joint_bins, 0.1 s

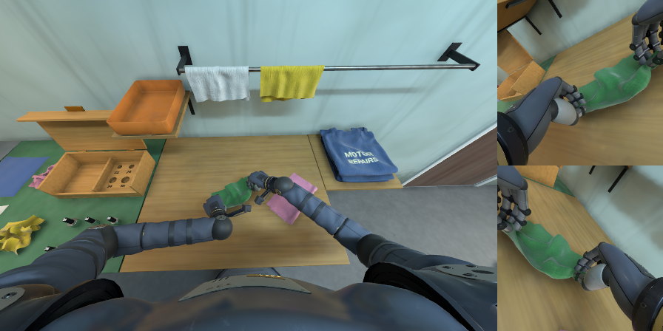R joints 17 24 -47 90 29 -38 7, 494 -38 846, 8 18 -98, 79 59 17, 0, tips 16 43 122, 21 58 125, 4 57 125, -13 53 122, -28 56 109. L joints 31 30 -90 106 -14 -92 114, 405 105 847, 19 -1 -98, -89 -43 -17, 0, tips 16 -44 121, 22 -58 124, 4 -56 124, -12 -54 122, -27 -56 109. Torso joints 852. Base. Head -3 54. Camera 123 -4 1553, 58 -3 -81, -5 -100 0

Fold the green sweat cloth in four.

131 127 129 130 127 125 129 0 128 128 128 128 128 128 128 128 128 128 128 128 128 128 128 131 131 129 133 129 125 125 1 128 128 128 128 128 128 128 128 128 128 128 128 128 128 128 128 128 128 128 128 128
